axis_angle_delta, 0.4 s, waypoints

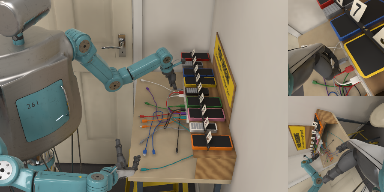R 432 124 201, -59 78 21, 35 48 -80, 96, tips 15 -12 123, 21 106 124, 4 106 125. L 208 713 80, 49 -10 -87, 62 -66 43, 0, tips 17 -38 107, 19 -52 109, 6 -45 62. Base. Camera 1093 -535 1072, -55 62 -56, 75 67 0

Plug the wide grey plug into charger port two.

right position: 0.1 0.1 0.0; thumb: 0.0 0.0 0.0
left position: 0.0 0.0 0.0; rotation: 0.83 -0.46 -0.30 0.3; thumb: 0.4 -1.8 -1.2; index: 0.3 1.8 -1.4; middle: 0.0 0.0 0.0
base: 0.0 0.0 0.0
